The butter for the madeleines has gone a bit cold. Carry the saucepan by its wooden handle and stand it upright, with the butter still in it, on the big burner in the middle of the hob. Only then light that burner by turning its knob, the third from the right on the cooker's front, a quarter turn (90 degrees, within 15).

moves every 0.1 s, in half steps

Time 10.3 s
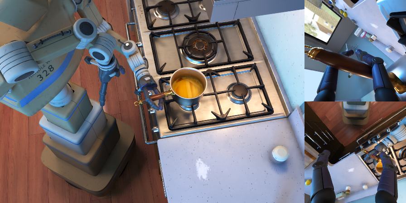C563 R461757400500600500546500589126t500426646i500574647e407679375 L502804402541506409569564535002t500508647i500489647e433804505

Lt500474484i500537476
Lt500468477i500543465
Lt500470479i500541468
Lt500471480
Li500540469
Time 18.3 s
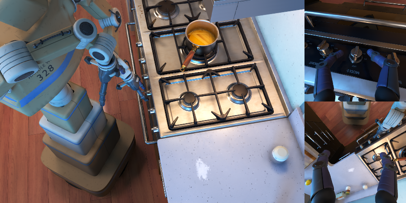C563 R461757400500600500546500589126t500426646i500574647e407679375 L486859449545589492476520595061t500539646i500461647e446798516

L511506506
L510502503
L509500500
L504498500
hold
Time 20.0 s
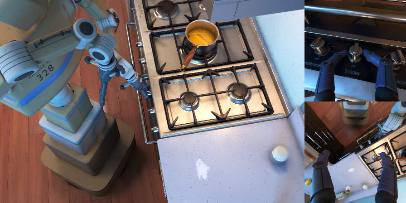C563 R461757400500600500546500589126t500426646i500574647e407679375 L490860450546589493476520595036t500526646i500473647e443799516

Lt500499500i500505500
Lt500501500i500505500
L498498499498500499500t500486496i500518494
L497498501495500497500t500473489i500535483
L496498503489500494500t500464481i500546471
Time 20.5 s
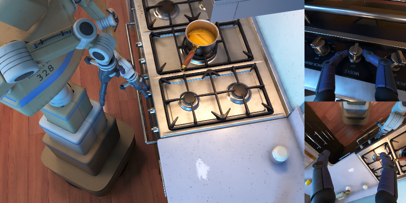C563 R461757400500600500546500589126t500426646i500574647e407679375 L490861450546588492476521595028t500523646i500478647e442800516

L496498503483498489500
L497498501476496485500t500466482i500547470
L497498501472496485500
L496498503467494485500
L496498503467494485500
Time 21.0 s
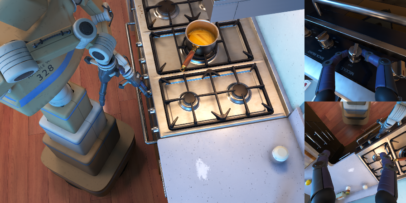C563 R461757400500600500546500589126t500426646i500574647e407679375 L490861450558577473478547585027t500522645i500478646e435799525

L496498503465494484500
L496498503465492484500
L497498501466492487500
L497498501466492487500
L497498501466492487500
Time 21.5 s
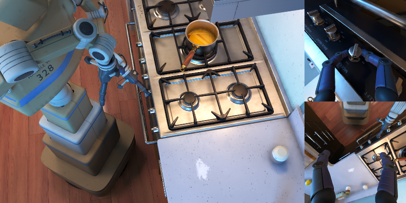C563 R461757400500600500546500589126t500426646i500574647e407679375 L490861451567560457481571568027t500522645i500478646e428797531

L497498501465492488500
L497498501465492488500
L497500501464492490500
L497500501464492490500
L497498501464492490500
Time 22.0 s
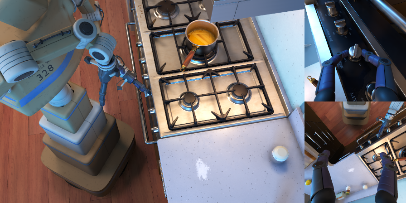C563 R461757400500600500546500589126t500426646i500574647e407679375 L490862451576534445486592538027t500522645i500478646e423799528

L497500501466494491500
L497500501465494493500
L497498501465494493500
L498498499467494494500
L498498499469494495500
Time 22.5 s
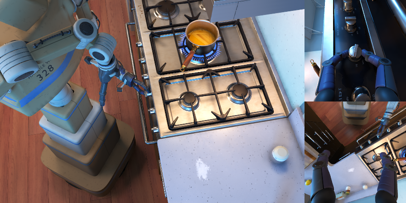C563 R461757400500600500546500589126t500426646i500574647e407679375 L489862451580511441491599507027t500522645i500478646e418803516

L498498499471494496500
L500498500472496497500
L500498500477496497500
L500498500480496496500
L500500500481496497500
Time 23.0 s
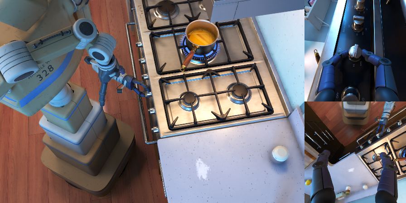C563 R461757400500600500546500589126t500426646i500574647e407679375 L489862451581495442495599484027t500522645i500478646e419805500

L498498499483498498500
L498498499487498500500
L497498501491498500500
L497496501
hold
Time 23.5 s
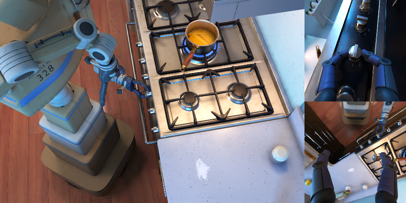C563 R461757400500600500546500589126t500426646i500574647e407679375 L489862451582490443496597476027t500522645i500478646e424804492

hold
Lt500474489i500538480
Lt500491497i500514495
Lt500501500i500499500
Lt500503500i500497500
Lt500504500i500495500
Lt500516500i500483500
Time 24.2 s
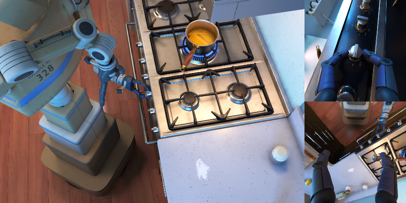C563 R461757400500600500546500589126t500426646i500574647e407679375 L489862451582490444496597476034t500526646i500475647e424804492

Lt500525500i500476500
Lt500519500i500481500
Lt500509500
L498498499
Lt500504500
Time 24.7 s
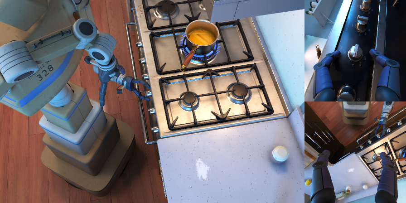C563 R461757400500600500546500589126t500426646i500574647e407679375 L489862451582490444496597476076t500545646i500453647e424804492

Lt500505500
hold
L496496500t500506500
L491496500t500507500
L482494500
